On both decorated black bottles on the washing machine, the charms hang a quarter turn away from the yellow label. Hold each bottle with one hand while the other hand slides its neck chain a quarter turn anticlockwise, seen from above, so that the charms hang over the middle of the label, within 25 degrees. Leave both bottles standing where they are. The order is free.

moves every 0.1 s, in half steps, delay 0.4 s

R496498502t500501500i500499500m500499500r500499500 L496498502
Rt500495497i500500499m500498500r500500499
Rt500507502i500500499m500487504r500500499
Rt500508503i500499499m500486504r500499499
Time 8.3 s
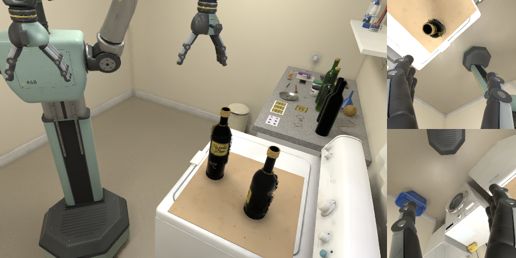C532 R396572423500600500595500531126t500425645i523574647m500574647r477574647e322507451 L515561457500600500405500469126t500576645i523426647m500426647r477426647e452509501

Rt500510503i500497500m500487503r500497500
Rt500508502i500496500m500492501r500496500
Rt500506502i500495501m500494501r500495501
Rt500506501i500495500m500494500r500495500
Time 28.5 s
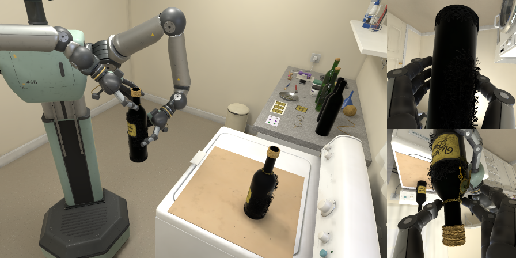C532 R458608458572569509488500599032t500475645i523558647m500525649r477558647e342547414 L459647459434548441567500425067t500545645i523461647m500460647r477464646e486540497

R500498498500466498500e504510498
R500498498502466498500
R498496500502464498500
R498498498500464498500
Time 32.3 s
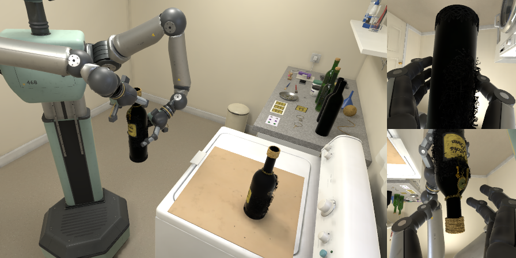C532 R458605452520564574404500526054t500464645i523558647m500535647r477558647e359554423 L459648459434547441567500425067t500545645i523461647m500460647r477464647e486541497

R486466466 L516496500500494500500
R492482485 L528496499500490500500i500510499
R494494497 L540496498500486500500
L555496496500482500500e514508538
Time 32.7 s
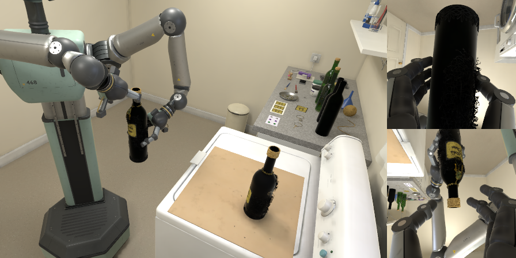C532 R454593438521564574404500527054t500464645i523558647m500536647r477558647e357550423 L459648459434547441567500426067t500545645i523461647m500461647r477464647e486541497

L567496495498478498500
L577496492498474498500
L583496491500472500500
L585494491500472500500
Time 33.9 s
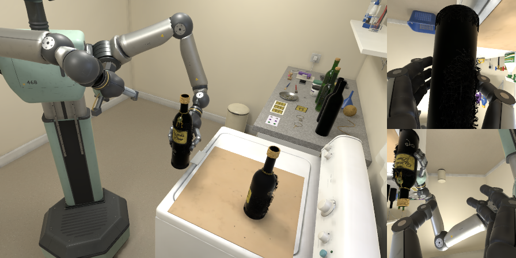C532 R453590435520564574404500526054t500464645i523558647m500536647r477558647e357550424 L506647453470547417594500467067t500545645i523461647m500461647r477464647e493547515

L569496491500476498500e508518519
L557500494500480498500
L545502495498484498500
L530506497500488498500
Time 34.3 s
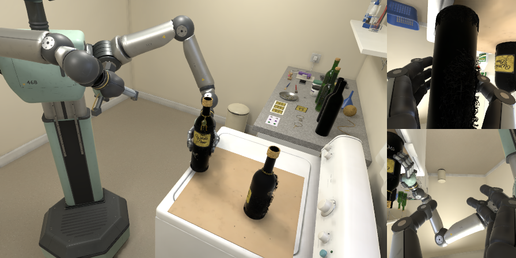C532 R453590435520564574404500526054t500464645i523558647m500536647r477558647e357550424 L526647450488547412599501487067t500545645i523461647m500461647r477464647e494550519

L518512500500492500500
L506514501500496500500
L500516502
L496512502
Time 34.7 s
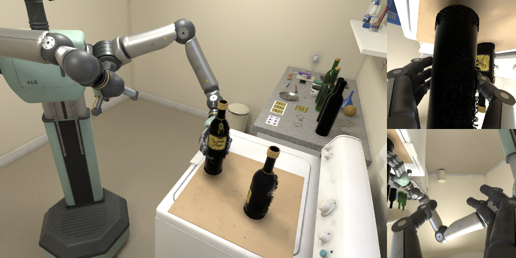C532 R453590435520564574404500526054t500464645i523558647m500536647r477558647e357550424 L539648448500546411600500501067t500545645i523461647m500461647r477464647e496553522

L496508504
L496504504
L496500502
L496496502
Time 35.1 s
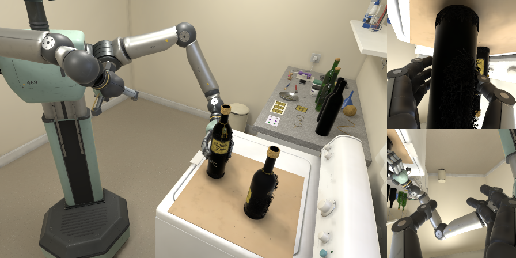C532 R453590435520564574404500526054t500464645i523558647m500536647r477558647e357550424 L541653448503547412600500503067t500545645i523461647m500461647r477464647e497556523

L496496502
hold
hold
L496498502t500487499i500508499m500508499r500505499
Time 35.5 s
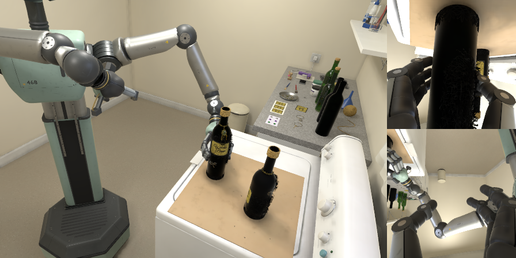C532 R453590435520564574404500526054t500464645i523558647m500536647r477558647e357550424 L541654448503547412600500503067t500545645i523461647m500461647r477464647e498558524

Lt500496500i500503500m500503500r500502500
Lt500501500i500499500m500499500r500499500
hold
Li500499500m500499500r500499500
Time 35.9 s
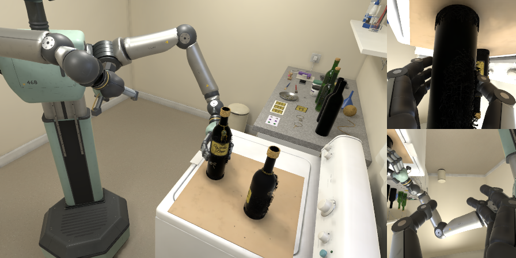C532 R453590435520564574404500526054t500464645i523558647m500536647r477558647e357550424 L541654448503547412600500503067t500545645i523461647m500461647r477464647e498558523

Lt500501500i500499500m500499500r500499500
Lt500502500i500497500m500497500r500496500
Lt500507500i500491500m500492500r500491500
Lt500509500i500488500m500489500r500486500
Lt500511500i500488500m500488500r500486500
Lt500506500
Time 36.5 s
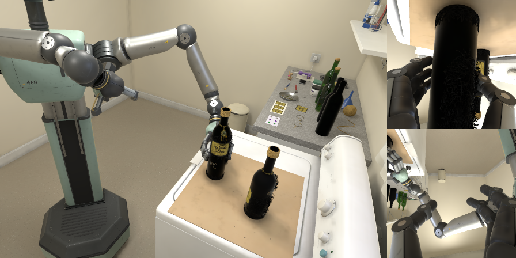C532 R453590435520564574404500526054t500464645i523558647m500536647r477558647e357550424 L540655448503547412600500503071t500548645i523460647m500459647r477462647e498558524

Lt500502500
L498496502t500499500
hold
hold
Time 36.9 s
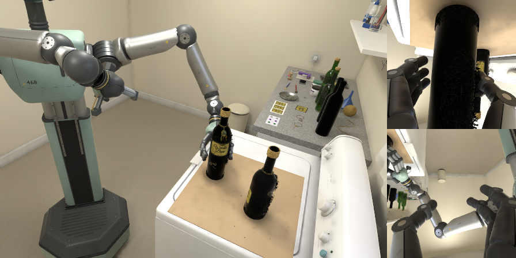C532 R453590435520564574404500526054t500464645i523558647m500536647r477558647e357550424 L540655448503547412600500503089t500556645i523449647m500449647r477450647e498558524

hold
L494490515500496500500
L493482531500494500500
L489472547500490500500
L482464558500484498500e485460488
L472460569500480498500e480452478
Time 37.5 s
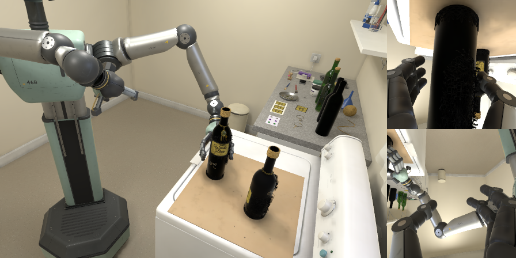C532 R453590435520564574404500526054t500464645i523558647m500536647r477558647e357550424 L541654448503547412600500503095t500557645i523445647m500445647r477445647e498558524

L466456573500478500500e478452483
R496498502 L464456569498478500500
L465462563498480500500
L472470551500484500500
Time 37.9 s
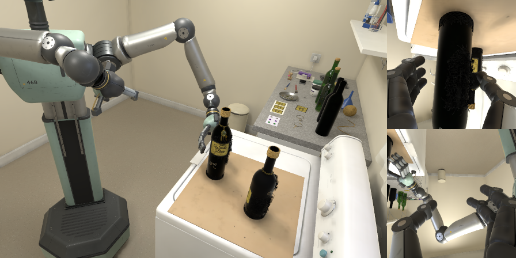C532 R453590435520564574404500526054t500464645i523558647m500536647r477558647e357550424 L539649457510547412599500512095t500557645i523445647m500445647r477445647e495551522

L480478536500488500500e486480515
L490488519e492490517
L495496508
hold
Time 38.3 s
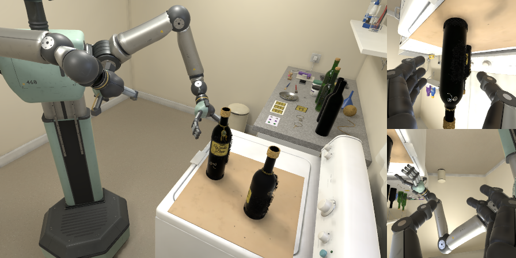C532 R453590435520564574404500526054t500464645i523558647m500536647r477558647e357550424 L531640474526547416596500529095t500557645i523445647m500445647r477445647e488538520

hold
R488498501500506500500 L481498494
R476498499500512500500 L463498488
R462500496500518500500 L444496476
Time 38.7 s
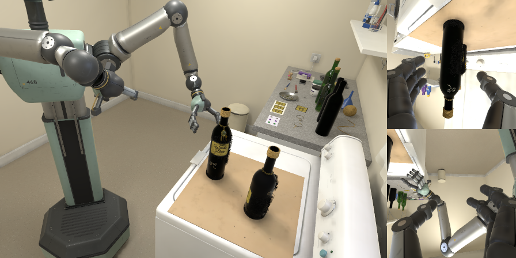C532 R453590435520564574404500526054t500464645i523558647m500536647r477558647e357550424 L530638477529547417594500533095t500557645i523445647m500445647r477445647e487537522

R452502495500524498500 L431496464
R446504494500530498500 L427500450
R442508494502532500500 L428500436500498500500
R444510496502532500500 L438502423
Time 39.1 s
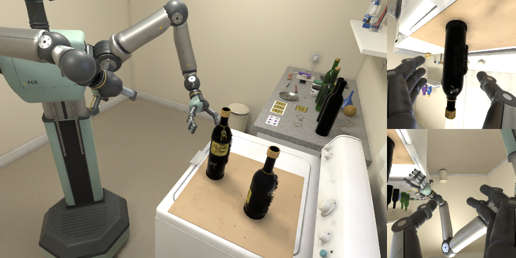C532 R451590435525564572405500532054t500464645i523558647m500536647r477558647e349547419 L525638475529547417594500533095t500557645i523445647m500445647r477445647e486535520

R446514496500532500500 L453502414500496500500e493496453
R446514494500534500500 L470504408500494500500e490500426
R446516494500534500500 L484504404500492500500
R447518492500534500500 L503506402500488500500
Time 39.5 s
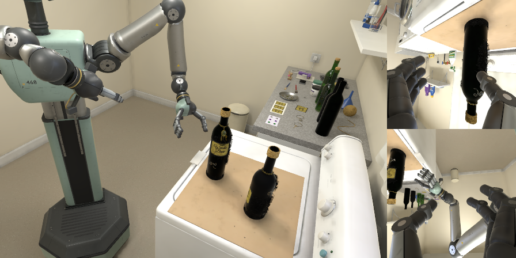C532 R441591433539564567414500550054t500464645i523558647m500536647r477558647e332547409 L512638465530547417594500534095t500557645i523445647m500445647r477445647e484533517

R448520494500532498500 L516506405500484500500
R452522495500532498500 L532508411500480500500
R456522495502532500500 L543508416500476498500e431494378
R464520496502530500500 L550508429500474498500e398502348
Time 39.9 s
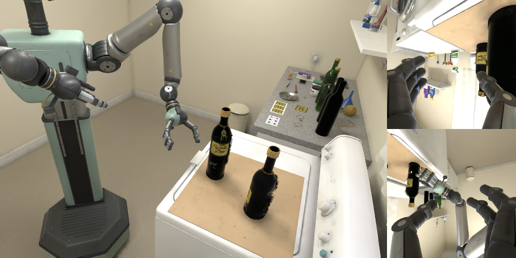C532 R429596431557563553432500573054t500464645i523558647m500536647r477558647e306554401 L505640441535547419592500539095t500557645i523445647m500445647r477445647e481532500

R468518495500526500500 L549508441500474500500e374520342
R470518495500526500500 L552508451500472500500e369540357
R472518497500528498500 L557508460502470498500e382554385
R474518499500530498500 L562506466500466498500e409562414
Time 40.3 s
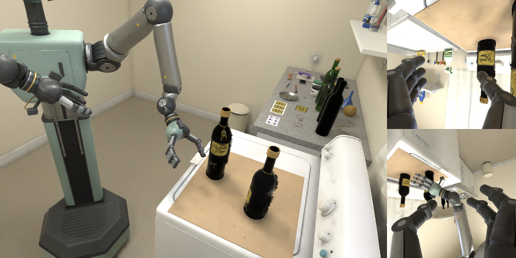C532 R421600430567563539449500586054t500464645i523558647m500536647r477558647e295558400 L512642424546547424586500551095t500557645i523445647m500445647r477445647e472531483

R478518500500532500500e477496506 L567506473500462500500e436562437
R482520500500534500500 L570508481500462500500e463560454
R488520501500534500500 L569508491500462498500e478560463
R492516499500532500500 L564508499500460498500e481560468
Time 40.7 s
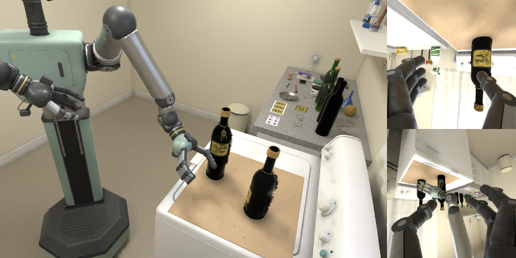C532 R414605427575562523472500596054t500464645i523558647m500536647r477558647e284560401 L525646410561547436572500569095t500557645i523445647m500445647r477445647e442542449

R496512500498530500500 L558506504500464498500e487558474
R500510502498526500500 L551506508502468498500e494552481
R502506504500520500500 L539502508502476500500e500544486
R502504504500514500500 L525500507500484500500
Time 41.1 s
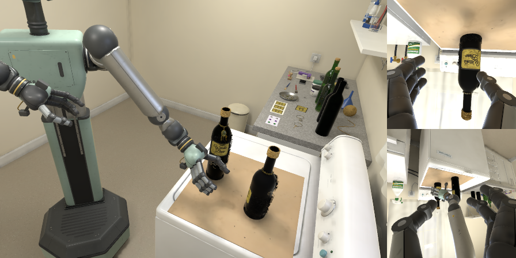C532 R410609426579562503497499600054t500464645i523558647m500536647r477558647e283558402 L539649406576547454551501586095t500557645i523445647m500445647r477445647e436555441

R500502502500508500500 L511498507500490498500
hold
L498496502500500500500
hold
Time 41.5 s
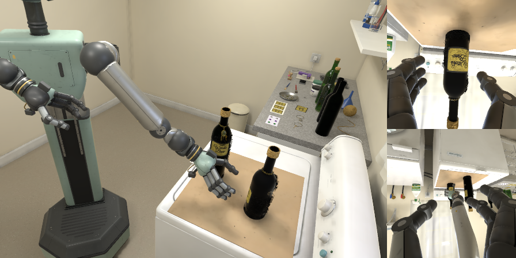C532 R411611426578561490513500599054t500464645i523558647m500536647r477558647e288555402 L549651406583547470534500594095t500557645i523445647m500445647r477445647e435562438

hold
hold
hold
R500500502 L500498504
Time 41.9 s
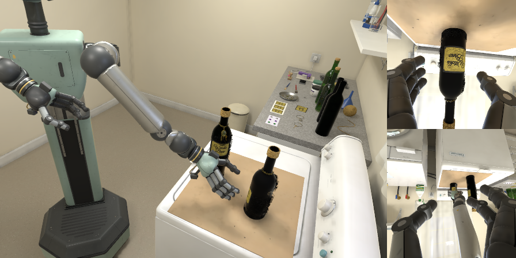C532 R411612426578561487517500599054t500464645i523558647m500536647r477558647e289554402 L550651407584547473530500595095t500557645i523445647m500445647r477445647e435563438

R502500504
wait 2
R498498502
L500498502
L506502501e500516496
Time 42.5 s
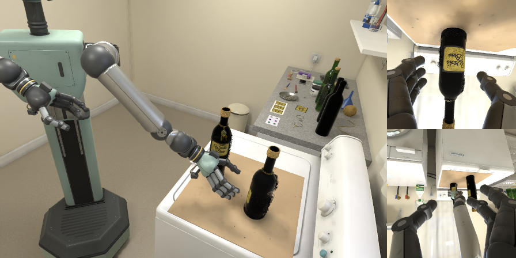C532 R411612426578562487517500599054t500464645i523558647m500536647r477558647e290554402 L551651407584547473530500595095t500557645i523445647m500445647r477445647e436563438

L516508498e501534492
L529516495e515544494
L541520492
L553526490
L560530488
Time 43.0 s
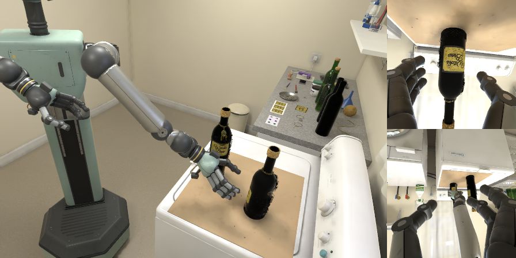C532 R411612426578561487517500599054t500464645i523558647m500536647r477558647e290554402 L551651407584547473530500595095t500557645i523445647m500445647r477445647e436564437

L558530488
L554528486
L541522488
L529514493
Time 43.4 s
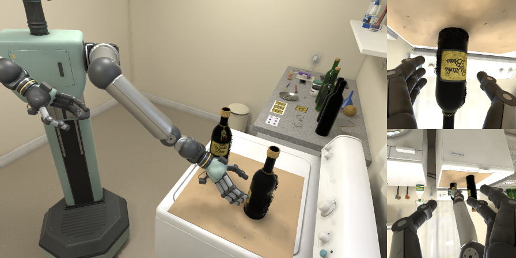C532 R411612426578561487517500599054t500464645i523558647m500536647r477558647e290554402 L560656405584547473530500595095t500557645i523445647m500445647r477445647e442573437

L517506496
hold
hold
hold
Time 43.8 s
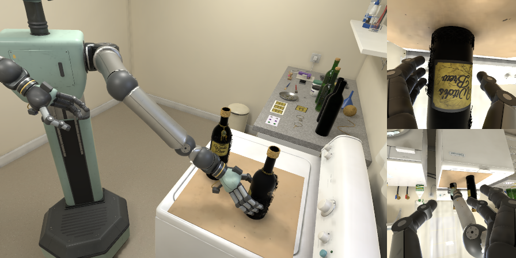C532 R412612426578562487517500599054t500464645i523558647m500536647r477558647e290554402 L573663401584547474530500595095t500557645i523445647m500445647r477445647e454585441

hold
hold
hold
L496496502
hold
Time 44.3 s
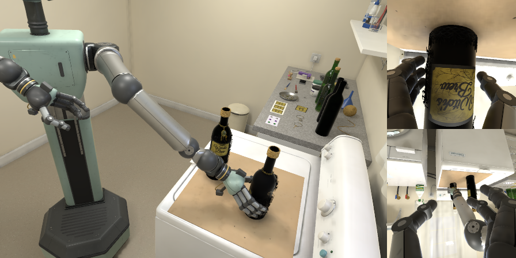C532 R411612426578562487517500599054t500464645i523558647m500536647r477558647e290554402 L575664401584547473530500595095t500557645i523445647m500445647r477445647e455586442

hold
L498498502
hold
Lt500497500i500502500m500502500r500502500
Lt500493500i500505500m500505500r500505500
Lt500490500i500509500m500509500r500508500
Lt500490500i500511500m500511500r500510500
Lt500492500i500511500m500511500r500511500
Li500510500m500511500r500511500
Lt500495500i500499500m500505500r500505500
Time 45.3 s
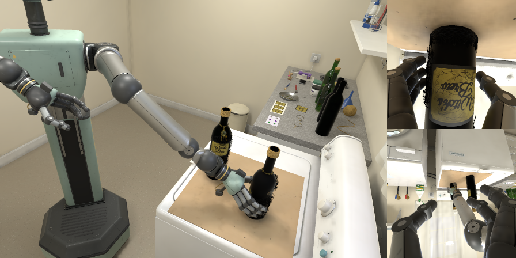C532 R411612426578562487517500599054t500464645i523558647m500536647r477558647e290554402 L575664401584547473530500595085t500552645i523450647m500449647r477449647e455586442

Lt500507500m500499500r500504500
L498496502t500497500i500503500m500503500
Lt500487499i500510499m500508499r500506499
Lt500477497i500514498m500513498r500510498
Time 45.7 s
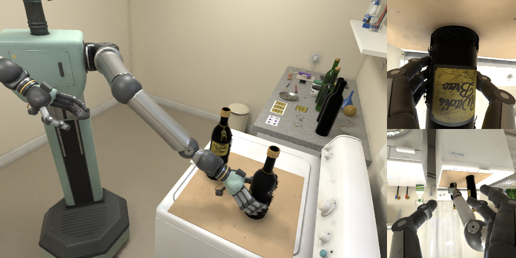C532 R411612426578562487517500599054t500464645i523558647m500536647r477558647e290554402 L575664401584547473530500595070t500546645i523457647m500459647r477461647e455586442

Lm500512498
Lt500476496i500516498m500516498r500513498
Lt500477496r500512498
Lt500478497
Lt500479497m500515498r500511498
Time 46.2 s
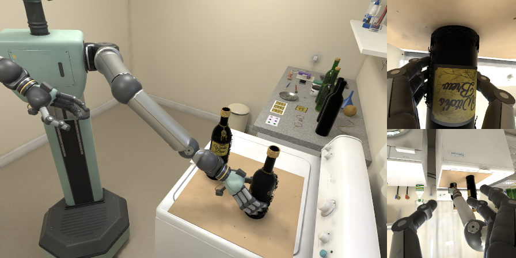C532 R411612426578562487517500599054t500464645i523558647m500536647r477558647e290554402 L575664401584547473530500595067t500545645i523458646m500460646r477464646e455586442

Lm500514498
Lt500480498i500515499r500510499
hold
Li500514499
L496496502
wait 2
L496494502
L496490502
L496486502
L498480502
L498474502
L496472502
L490470501500504500500
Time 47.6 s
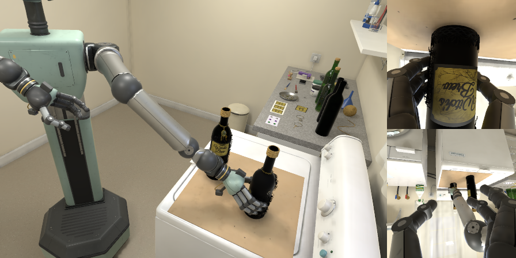C532 R412612426578562487517500599054t500464645i523558647m500536647r477558647e290554402 L574664401584547473530500595067t500545645i523459647m500461646r477465647e454585442

L484472500500506500500
L476476495500512500500
L467482492500516500500
L458488493500522500500
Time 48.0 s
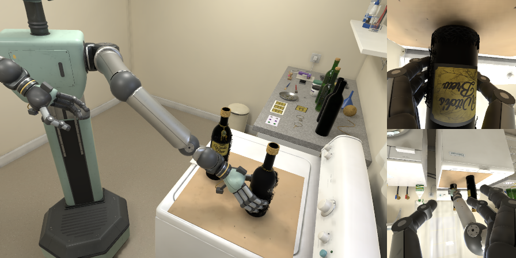C532 R412612426578562487517500599054t500464645i523558647m500536647r477558647e290554402 L574660400584547473530500595067t500545645i523459647m500461646r477465647e454583441

L451492491500528500500
L443494492500530500500
L439494489500532500500
L437496491500534500500
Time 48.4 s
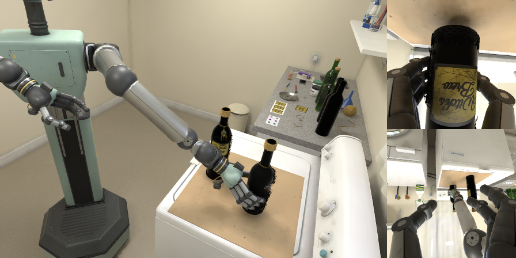C532 R412612426578562487517500599054t500464645i523558647m500536647r477558647e290554402 L569656399581547465540500592067t500545645i523459647m500461646r477465647e449576440

L436496493500536500500
L434496495500536500500
L434496495500536500500
L434498497502534500500
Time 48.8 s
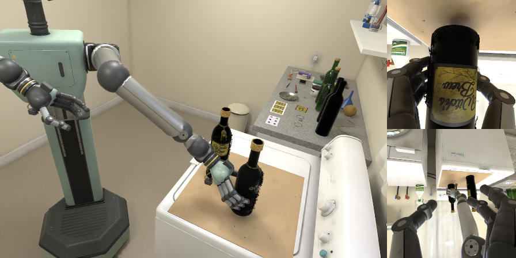C532 R412612426578562487517500599054t500464645i523558647m500536647r477558647e290554402 L557656396570547446561500579067t500545645i523459647m500461646r477465647e444573438

L432496499502534500500
L434496499500534500500
L433498503500534500500
L435498505500532500500
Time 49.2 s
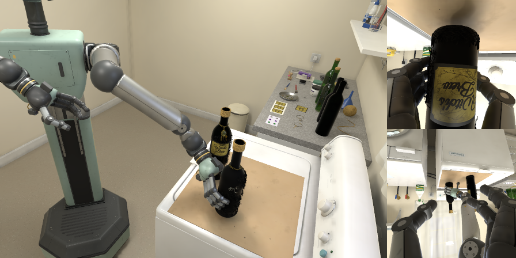C532 R412612426578562487517500599054t500464645i523558647m500536647r477558647e290554402 L542656394553547430580500561067t500545645i523459647m500461646r477465647e440575436

L437496505500532502500
L437496507500532502500
L444500512502528500500e527532511
L454502515502522500500e561450517
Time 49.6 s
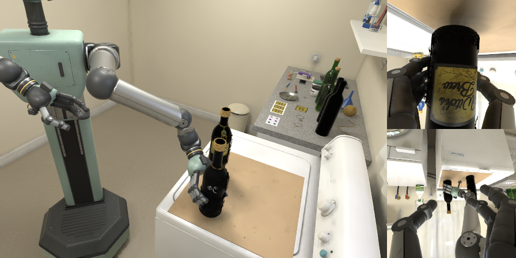C532 R411612426578562487517500599054t500464645i523558647m500536647r477558647e290554402 L528656394535547419592499539067t500545645i523459647m500461646r477465647e437583435

L459498512500520502500e575406528
L457496507500520502500e571412534
R500498504500502500500 L446500512502522502500e568420542
R503496506500504500500 L434498515502528502500e569426550
